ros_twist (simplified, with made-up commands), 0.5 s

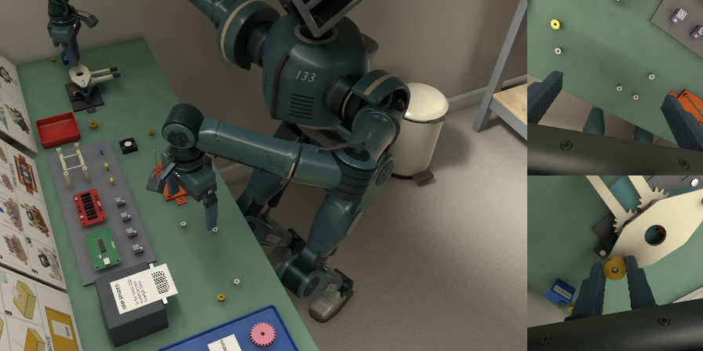R 384 -584 913, -1 0 -100, 69 73 -1, 24. L 507 134 992, 0 0 -100, 0 -100 0, 110. Base. Camera 907 759 1839, -48 -50 -72, -74 67 2

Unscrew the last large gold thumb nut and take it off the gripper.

right_twist: {linear: {x: 0.000, y: -0.004, z: 0.004}, angular: {x: -0.01, y: 0.00, z: 0.02}}
right_gripper: {position: 0.034}
left_twist: {linear: {x: 0.000, y: 0.000, z: 0.000}, angular: {x: 0.00, y: 0.00, z: 0.00}}
left_gripper: {position: 0.110}
cmd_vel: {linear: {x: 0.000, y: 0.000}, angular: {z: 0.000}}
